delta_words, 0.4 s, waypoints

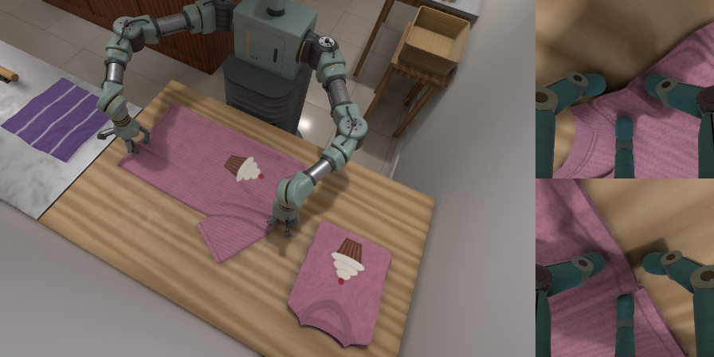R -458 987 636, 0 100 0, -5 1 100, 42, tips 0 -29 146, 23 14 147, -26 16 146. L 122 987 338, -1 100 0, -84 0 -54, 42, tips 0 29 146, 24 -14 147, -26 -16 146. Base. Camera 1003, 6 89 45, 100 -7 0

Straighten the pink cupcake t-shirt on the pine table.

R right 6 down 2 away 4 tipaway 0 close 13t500508500i493496500m505496500 L down 2 away 7 tipaway 0 close 12t500493500i493504500m505503501 B500500500
